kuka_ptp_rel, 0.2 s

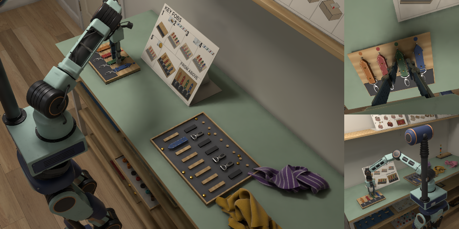R joints -17 62 44 74 -44 61 -115, 485 403 897, -1 0 -100, 1 -100 0, 31. Torso joints 406. Base. Camera -196 -1124 2211, 38 58 -72, 83 -55 0

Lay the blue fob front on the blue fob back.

PTP_REL {A1 0.93, A2 -1.89, A3 0.37, A4 1.32, A5 0.90, A6 0.52, A7 0.88}
